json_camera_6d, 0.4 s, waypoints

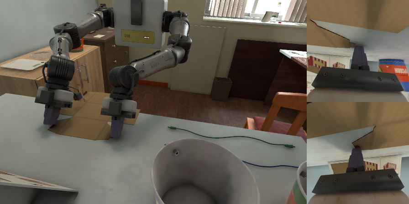R -333 61 573, -17 98 -5, 98 16 -13, 0. L -114 95 542, -12 99 -6, 98 11 -16, 0. Base. Camera 1250, 5 -85 -52
{"right": {"position": [-0.333, 0.061, 0.573], "rotation": [0.121, 0.075, 0.990, 0.978, 0.160, -0.132], "gripper": 0.000}, "left": {"position": [-0.114, 0.095, 0.542], "rotation": [0.150, 0.080, 0.985, 0.981, 0.113, -0.159], "gripper": 0.000}, "base": [0.000, 0.000, 0.000]}

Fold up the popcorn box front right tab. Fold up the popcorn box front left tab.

{"right": {"position": [-0.332, 0.063, 0.574], "rotation": [0.121, 0.075, 0.990, 0.978, 0.160, -0.132], "gripper": 0.001}, "left": {"position": [-0.118, 0.094, 0.544], "rotation": [0.149, 0.080, 0.986, 0.981, 0.115, -0.158], "gripper": 0.000}, "base": [0.000, 0.000, 0.000]}
